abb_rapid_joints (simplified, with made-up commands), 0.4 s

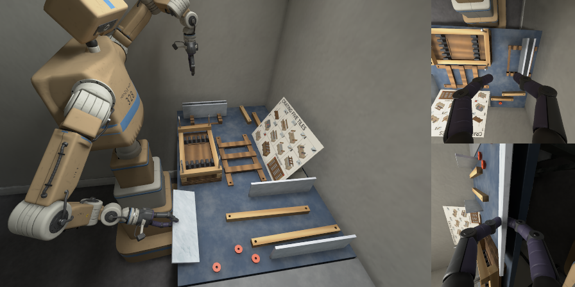R joints -42 55 -50 104 65 -2 -135, 200 -428 41, 88 -9 -46, -46 4 -89, 3, tips 0 -9 145, 0 11 146. L joints 133 21 -111 94 -84 39 69, 385 202 394, 0 0 -100, 0 100 0, 36, tips 0 27 146, 0 -26 146. Torso joints 587. Base. Camera 263 -832 821, 18 71 -68, 97 -23 2
T_ROB_R: MoveAbsJ [-42.2,54.6,-49.6,104.1,64.8,-1.6,-134.6], v10, fine, tool0;
T_ROB_R: g_MoveTo 3.1;
T_ROB_R: Set_thumb [0.0,-9.1,145.0];
T_ROB_R: Set_index [0.0,10.7,146.0];
T_ROB_L: MoveAbsJ [133.1,20.5,-110.8,94.2,-83.5,38.9,68.5], v10, fine, tool0;
T_ROB_L: g_MoveTo 36.4;
T_ROB_L: Set_thumb [0.0,26.8,146.2];
T_ROB_L: Set_index [0.0,-26.2,146.3];
Set_torso [586.5];
Set_base [0.0,0.0,0.0];

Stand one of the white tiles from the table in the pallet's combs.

T_ROB_R: MoveAbsJ [-41.8,73.4,-49.4,125.3,57.9,-25.5,-132.3], v300, fine, tool0;
T_ROB_R: g_MoveTo 0.0;
T_ROB_R: Set_thumb [0.0,15.5,130.4];
T_ROB_R: Set_index [0.0,-26.0,122.0];
T_ROB_L: MoveAbsJ [133.2,20.6,-110.8,94.3,-83.6,39.0,68.5], v10, fine, tool0;
